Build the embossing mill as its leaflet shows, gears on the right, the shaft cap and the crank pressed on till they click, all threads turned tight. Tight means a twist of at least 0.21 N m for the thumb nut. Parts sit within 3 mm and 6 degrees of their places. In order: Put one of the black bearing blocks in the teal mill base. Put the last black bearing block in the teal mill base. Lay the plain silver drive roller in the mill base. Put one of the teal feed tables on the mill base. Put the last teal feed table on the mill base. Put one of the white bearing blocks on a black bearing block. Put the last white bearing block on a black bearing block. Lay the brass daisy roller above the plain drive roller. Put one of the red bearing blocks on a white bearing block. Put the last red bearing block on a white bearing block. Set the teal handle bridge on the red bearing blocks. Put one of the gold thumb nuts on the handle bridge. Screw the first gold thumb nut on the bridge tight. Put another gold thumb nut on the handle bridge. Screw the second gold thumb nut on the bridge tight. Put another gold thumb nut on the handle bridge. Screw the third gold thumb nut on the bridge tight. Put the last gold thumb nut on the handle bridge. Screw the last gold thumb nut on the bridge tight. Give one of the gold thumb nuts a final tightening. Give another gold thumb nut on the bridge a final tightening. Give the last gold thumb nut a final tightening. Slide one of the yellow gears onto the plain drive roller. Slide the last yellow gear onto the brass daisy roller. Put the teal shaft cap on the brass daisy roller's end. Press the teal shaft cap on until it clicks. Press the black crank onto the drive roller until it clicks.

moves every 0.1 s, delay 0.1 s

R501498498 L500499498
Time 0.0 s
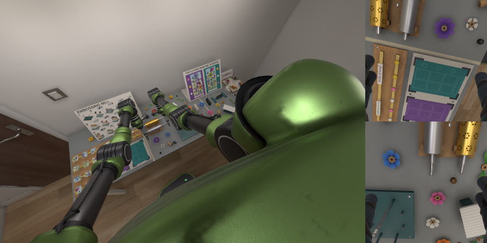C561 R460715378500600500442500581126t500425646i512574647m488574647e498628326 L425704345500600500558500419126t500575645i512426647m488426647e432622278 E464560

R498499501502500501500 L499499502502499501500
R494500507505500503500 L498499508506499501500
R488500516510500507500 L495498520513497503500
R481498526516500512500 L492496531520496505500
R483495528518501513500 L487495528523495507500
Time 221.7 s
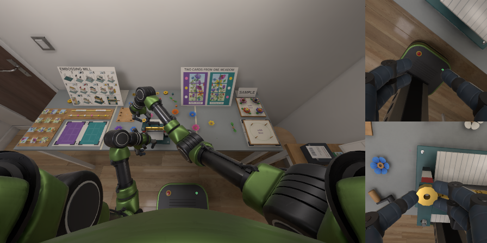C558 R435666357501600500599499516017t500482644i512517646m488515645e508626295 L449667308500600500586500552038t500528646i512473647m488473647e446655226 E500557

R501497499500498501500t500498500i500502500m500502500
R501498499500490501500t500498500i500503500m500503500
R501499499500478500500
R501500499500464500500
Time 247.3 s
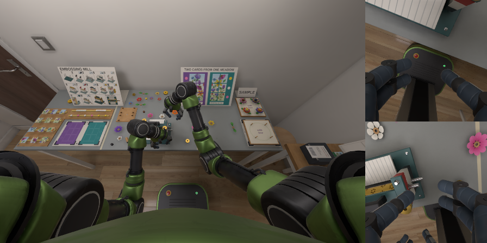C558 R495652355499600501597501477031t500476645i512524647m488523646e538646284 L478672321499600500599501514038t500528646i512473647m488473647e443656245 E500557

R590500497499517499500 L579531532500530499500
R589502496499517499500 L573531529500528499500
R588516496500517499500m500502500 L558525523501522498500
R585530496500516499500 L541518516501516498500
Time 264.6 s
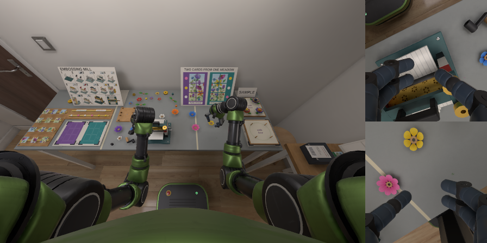C558 R547667354500600500583500445039t500472646i512527647m488528647e555653269 L439665336500600500414500550026t500519644i512476647m488477646e444656255 E500557

L488500516t500506501
L495500520t500508501
L500499520t500508501
Lt500505501
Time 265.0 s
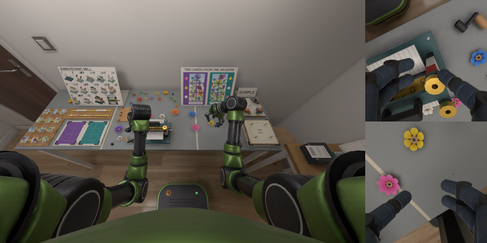C557 R548667354500600500583500445039t500472646i512527647m488528647e556653269 L436665341500600500413500550034t500528646i512476647m488477646e445655260 E500557

L504499506t500501500
Lt500499500
Lt500497500
Lt500496500
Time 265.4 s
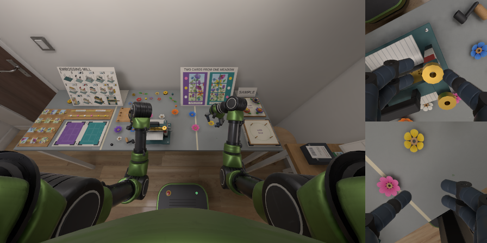C558 R547667353500600500583500445039t500472646i512527647m488528647e555653268 L437665342500600500414500550037t500530646i512476647m488477646e444655260 E500557

L501500500t500495500
L505500503t500494499
L510500507t500494499
L516499506t500493499
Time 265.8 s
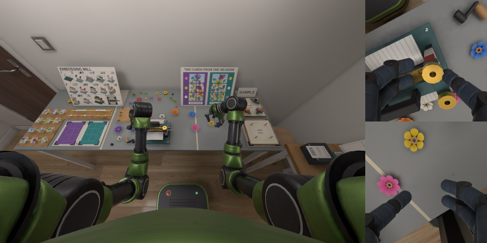C558 R547667353500600500583500445039t500472646i512527647m488528647e556653268 L438665343500600500414500550035t500529647i512476647m488477646e445655261 E500557

L520499502t500493498
L521499494t500492498
L519499486t500491498
L512499479t500491498
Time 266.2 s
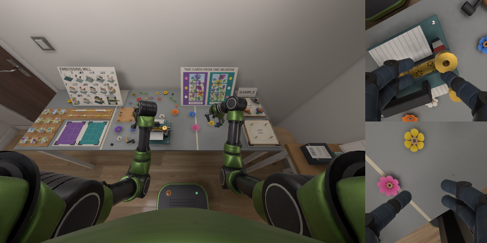C558 R547667353500600500583500445039t500472646i512527647m488528647e555653268 L444665342500600500414500551030t500524645i512476647m488477646e446654261 E500557

L504499475t500493498
L494500477
L486500482t500502500
L481500490t500505501
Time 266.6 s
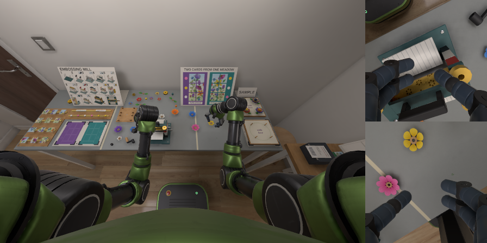C558 R547667354500600500583500445039t500472646i512527647m488528647e555653269 L443665336500600500414500550027t500520644i512476647m488477646e445656256 E500557

L479500498
L481500506t500504501
L484500513t500506502
L490500519t500508503
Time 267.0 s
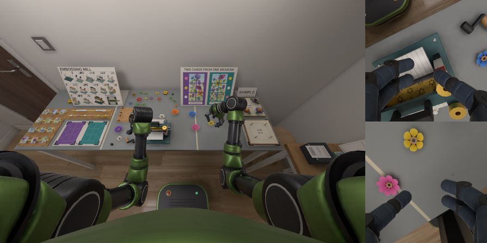C557 R547667354500600500583500445039t500472646i512527647m488528647e555653269 L437665337500600500413500550025t500519644i512476647m488477646e444656256 E500557

L498500522t500510503
L507500523t500509502
L514500519
L519499510
